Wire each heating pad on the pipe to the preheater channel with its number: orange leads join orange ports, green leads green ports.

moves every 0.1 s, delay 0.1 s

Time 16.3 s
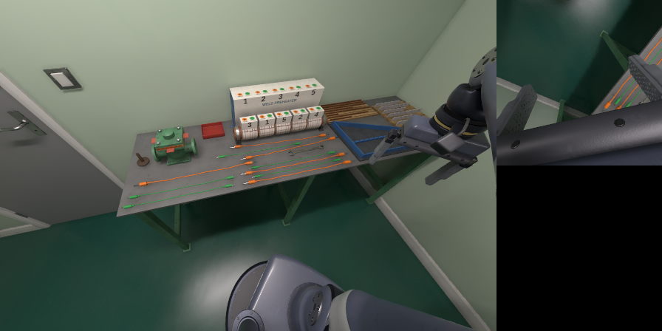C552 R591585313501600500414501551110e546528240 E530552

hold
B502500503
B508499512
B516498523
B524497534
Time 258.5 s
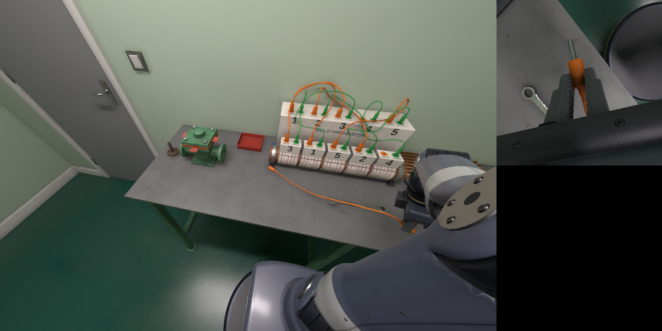C549 R615624299524596483440500420015e547529259 E512548

R486479472507516508500
R492473475508515508500
R497466479509513509500
R502459482511512509500
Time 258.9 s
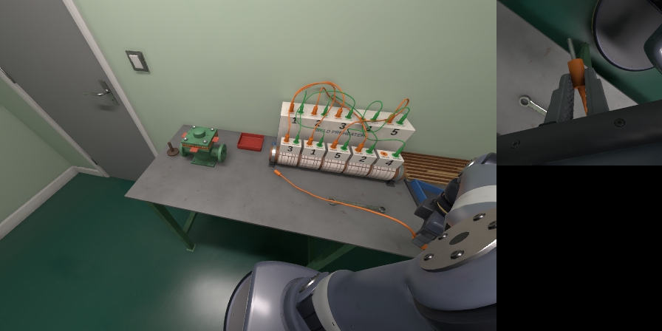C549 R610614287509599490423501437015e537529251 E512548

R508454487512512509500
R512452491512511509500
R514456500513510508500
R514460509514511507500
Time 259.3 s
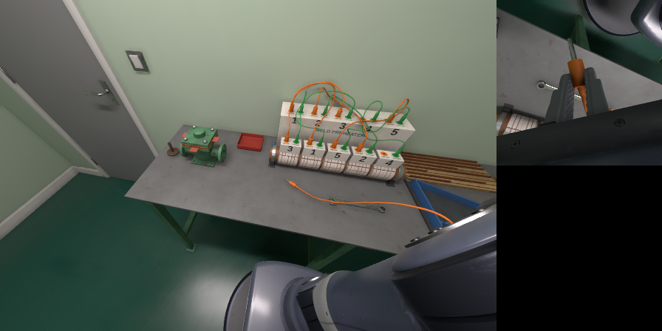C549 R613594282495600509413500451015e534529251 E512548

R514468520513512506500
R514476530513512506500
R514484539514512505500
R514488546514512504500
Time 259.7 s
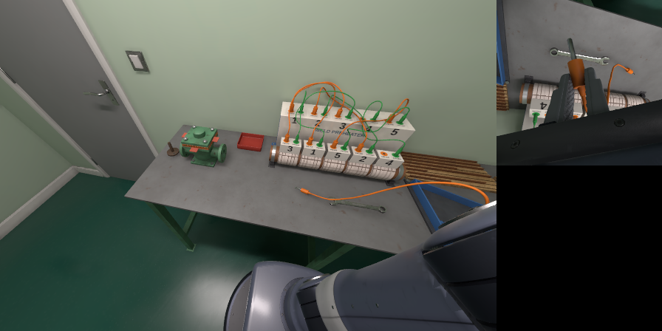C549 R619581292490595530405500467015e541529254 E512548

R513493553514512504500
R513499557513512503500
R512503558512512502500
R511505558512512501500
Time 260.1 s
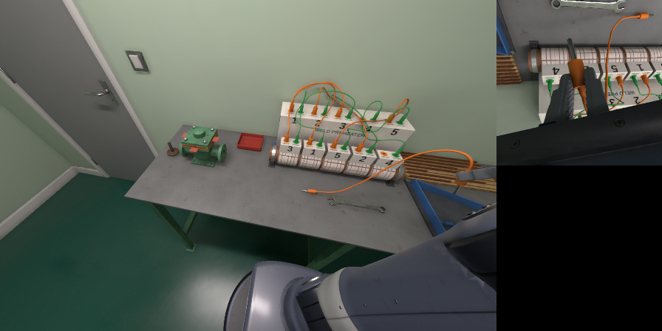C549 R625579315492587549401500485015e549529256 E512548

R511506557512511500500
R511506556511511500500
R511506557511511500500
R511506556511511499500
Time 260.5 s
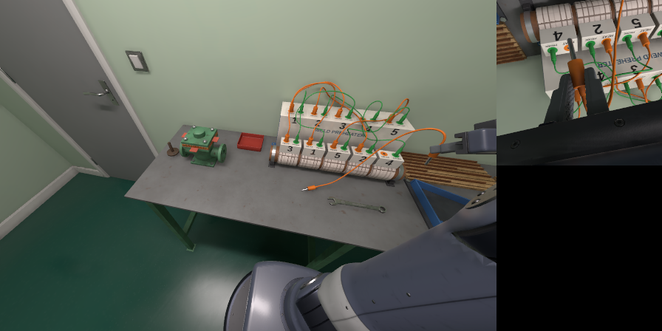C549 R629582340501577563400500502015e554530260 E512548

R512508556511511498500
R512513553510510498500
R509525545508508498500
R507536534506506499500
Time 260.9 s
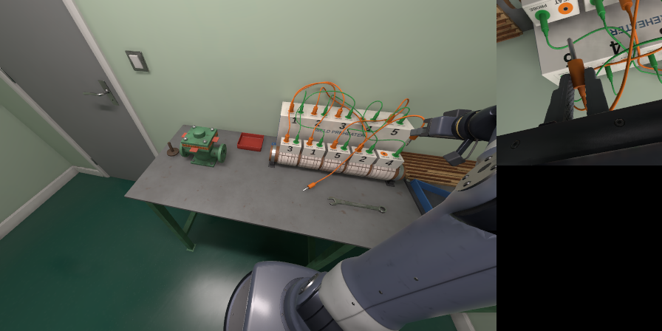C549 R634586364512567573401500516015e560532268 E512548

R504539520504503499500
R502537510
R500528504
R500519502
